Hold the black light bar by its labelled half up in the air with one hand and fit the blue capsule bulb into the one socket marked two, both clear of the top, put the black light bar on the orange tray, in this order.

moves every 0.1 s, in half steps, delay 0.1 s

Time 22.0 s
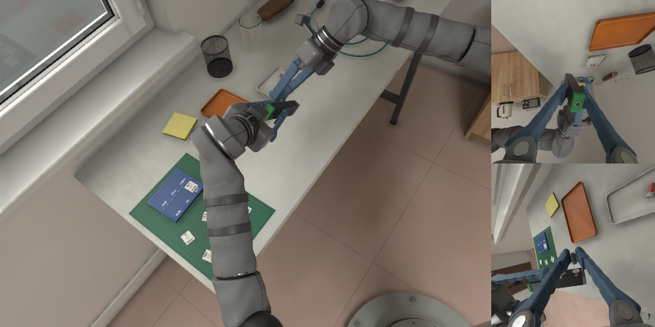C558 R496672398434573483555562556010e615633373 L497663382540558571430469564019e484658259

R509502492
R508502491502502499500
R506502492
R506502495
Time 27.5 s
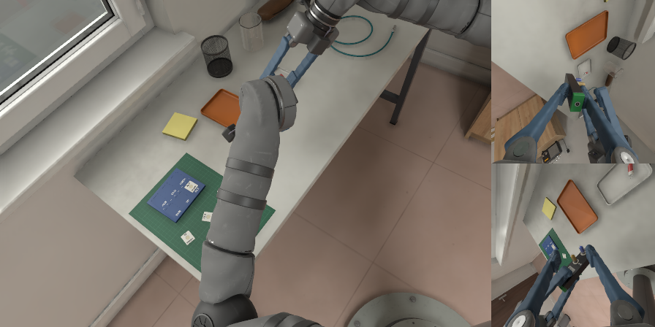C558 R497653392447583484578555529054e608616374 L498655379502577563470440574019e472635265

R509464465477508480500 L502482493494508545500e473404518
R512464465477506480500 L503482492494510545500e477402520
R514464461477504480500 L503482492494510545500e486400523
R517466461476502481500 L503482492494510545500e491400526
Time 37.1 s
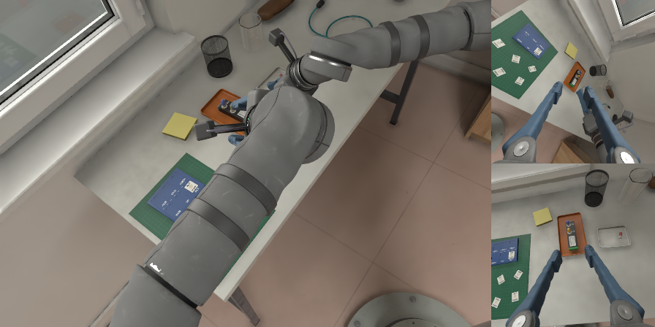C558 R490666394449577539560500580050e606611374 L479633351464571560516441579046e460590240

done
